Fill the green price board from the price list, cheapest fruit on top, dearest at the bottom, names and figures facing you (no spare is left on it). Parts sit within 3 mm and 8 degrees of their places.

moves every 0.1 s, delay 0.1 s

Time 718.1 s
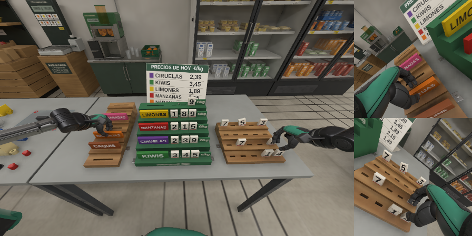C542 R612612328496600507501493600022t515528625i524565625m506565626r490541566l479539560e628538222 L412612351501600507502507400021t514471624i524435625m507435625r490460566l479461560e374540251 E506538

R508516496
R502512498
R499506499
R499502500
hold
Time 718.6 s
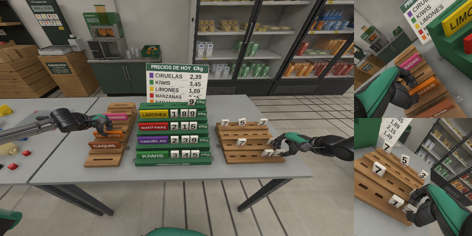C542 R614617327497600507501493600022t515528625i524565625m506565626r490541566l479539560e628538222 L413612351501600507502507400021t514471624i524435625m507435625r490460566l479461560e374540251 E506538

hold
R502501500t500504500i500497500m500496500
R503503501501500499500t500506500i500495500m500494500
R502503501t500506500i500495500m500494500
R501502500t500506500i500495500m500494500
Rt500505500i500495500m500494500
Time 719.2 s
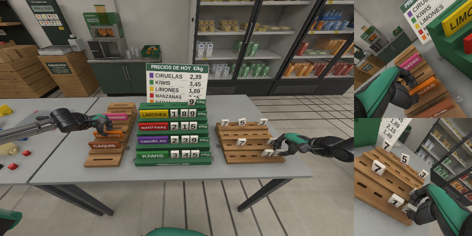C542 R615618327497600508501492600010t515534625i524560626m506559626r490541566l479539560e628538223 L413612351501600507502507400021t514471624i524435625m507435625r490460566l479461560e374540251 E506538

Rt500502499i499498500m500498499
Rt500508497i499497498m500497497r500500499l500500499
Rt501514495i498495498m500494497r500500497l500500497
Rt502518493i499493497m500492496l501500497
Rt501516494r500500497
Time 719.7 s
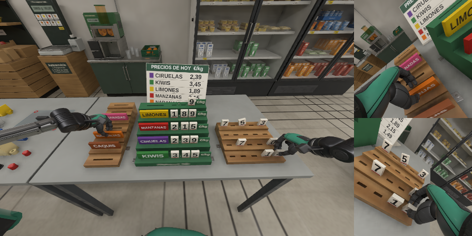C542 R615619327497600508501492600007t515536624i524559625m506558626r490541564l478539558e628538223 L413612351501600507502507400021t514471624i524435625m507435625r490460566l479461560e374539251 E506538

R500498500r500500497l501501498
R500494501l501501498
R499488501i498493498r500500497l500500498
R496483502l500500498
R487478507500501501500r500501497l500500498
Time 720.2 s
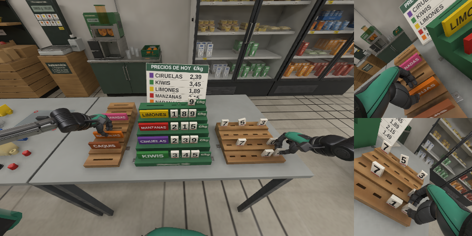C542 R615615327498600508501492600007t515536624i524558625m507558625r490540560l479540554e628538222 L413612351501600507502507400021t514471624i524435625m507435625r490460566l479461560e374539251 E506538

R477475512
R468473516r500501498l500501498
R461472520
R458473521
R457475521r500501499l500501499e496499531
